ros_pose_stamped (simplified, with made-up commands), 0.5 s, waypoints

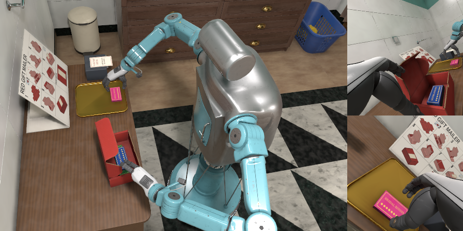R 482 -337 59, 2 0 -100, 100 0 2, 62, tips 15 8 125, 21 85 125, 4 85 125. L 459 210 170, 16 -60 -78, -65 53 -54, 96, tips 15 12 123, 22 -106 124, 4 -106 125. Base. Camera 534 763 1234, -20 -59 -78, -97 22 8
right_pose: {position: {x: 0.4818, y: -0.3367, z: 0.0586}, orientation: {x: 0.706, y: 0.708, z: 0.009, w: 0.007}}
right_gripper: {position: 0.0622}
right_thumb: {thumb_x: 0.0146, thumb_y: 0.0077, thumb_z: 0.1246}
right_index: {index_x: 0.0210, index_y: 0.0851, index_z: 0.1254}
right_middle: {middle_x: 0.0037, middle_y: 0.0847, middle_z: 0.1253}
left_pose: {position: {x: 0.4587, y: 0.2099, z: 0.1704}, orientation: {x: 0.359, y: -0.872, z: 0.329, w: 0.043}}
left_gripper: {position: 0.0960}
left_thumb: {thumb_x: 0.0152, thumb_y: 0.0122, thumb_z: 0.1230}
left_index: {index_x: 0.0216, index_y: -0.1058, index_z: 0.1242}
left_middle: {middle_x: 0.0043, middle_y: -0.1064, middle_z: 0.1254}
base: {forward: 0.0000, left: 0.0000, turn_left: 0.000}

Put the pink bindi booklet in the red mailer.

right_pose: {position: {x: 0.4849, y: -0.3380, z: 0.0177}, orientation: {x: 0.706, y: 0.708, z: 0.009, w: 0.007}}
right_gripper: {position: 0.0627}
right_thumb: {thumb_x: 0.0147, thumb_y: 0.0078, thumb_z: 0.1246}
right_index: {index_x: 0.0210, index_y: 0.0853, index_z: 0.1254}
right_middle: {middle_x: 0.0038, middle_y: 0.0847, middle_z: 0.1253}
left_pose: {position: {x: 0.4587, y: 0.2098, z: 0.1705}, orientation: {x: 0.359, y: -0.872, z: 0.329, w: 0.043}}
left_thumb: {thumb_x: 0.0152, thumb_y: 0.0114, thumb_z: 0.1231}
left_index: {index_x: 0.0215, index_y: -0.1059, index_z: 0.1244}
left_middle: {middle_x: 0.0043, middle_y: -0.1063, middle_z: 0.1258}
base: {forward: -0.0001, left: 0.0002, turn_left: 0.001}
